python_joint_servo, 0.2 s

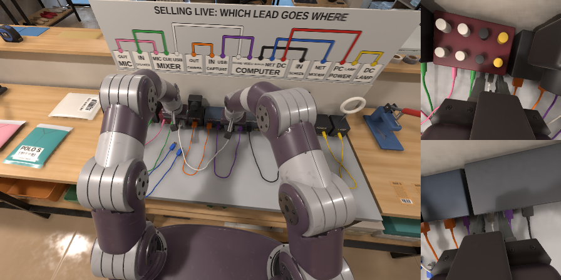R joints -21 37 16 79 -13 30 31, 577 -22 37, 34 0 -94, 1 -100 0, 31. L joints 2 31 21 80 1 31 -3, 577 207 37, 28 0 -96, 1 -100 0, 26. Torso joints 643. Base. Camera 18 9 652, 61 7 -79, 11 -99 0
right.servo_j([-0.361, 0.648, 0.274, 1.374, -0.233, 0.529, 0.532])
right.gripper.move(0.031)
left.servo_j([0.039, 0.549, 0.371, 1.394, 0.021, 0.544, -0.048])
left.gripper.move(0.026)
torso.move(0.643)
base.move(0.000, 0.000, 0.000)

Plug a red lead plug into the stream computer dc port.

right.servo_j([-0.363, 0.595, 0.265, 1.403, -0.223, 0.560, 0.522])
left.servo_j([0.036, 0.496, 0.361, 1.422, 0.019, 0.578, -0.044])
